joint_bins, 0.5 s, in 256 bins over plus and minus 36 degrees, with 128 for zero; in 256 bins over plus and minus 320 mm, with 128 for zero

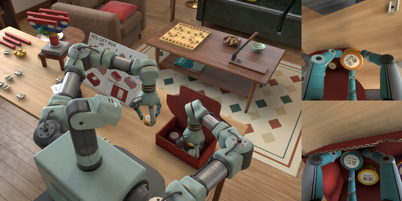R joints 85 14 -99 81 -125 107 165, 513 -64 765, -10 -12 -99, 66 74 -16, 61, tips 0 -38 146, 33 19 146, -34 20 146. L joints 107 36 -103 107 -99 96 150, 449 137 912, -10 -11 -99, -37 93 -7, 52, tips 0 34 146, 30 -17 146, -30 -17 146. Torso joints 265. Base. Camera -229 -419 1806, 58 47 -67, 63 -78 0

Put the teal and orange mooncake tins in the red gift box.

137 129 130 132 132 135 126 126 128 127 128 129 128 128 127 128 128 128 128 128 128 128 128 128 68 128 128 128 128 128 128 128 128 128 128 128 128 128
